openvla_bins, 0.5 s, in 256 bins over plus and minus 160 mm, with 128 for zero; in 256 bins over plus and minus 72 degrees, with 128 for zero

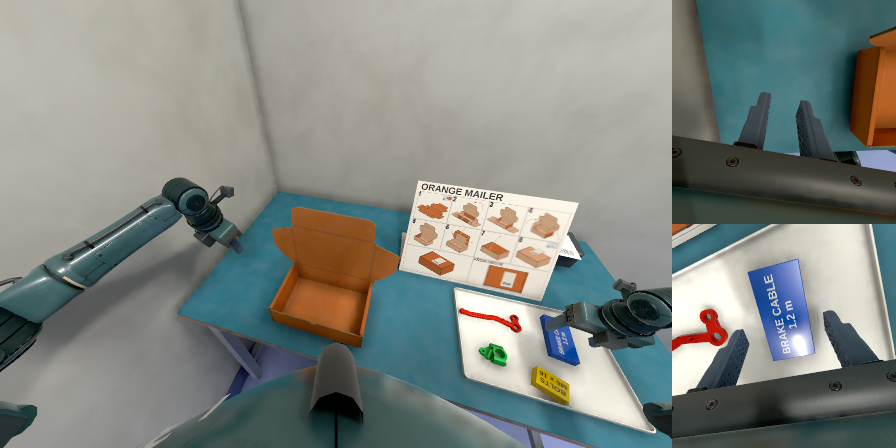R 578 269 548, 8 60 79, 91 29 -31, 78. L -281 61 615, 7 55 83, 86 39 -33, 28. Base. Head 0 42. Camera 629, 0 -74 -67

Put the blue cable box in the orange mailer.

131 144 151 128 128 128 166 128 128 128 128 128 128 64 128 128 128 128 128
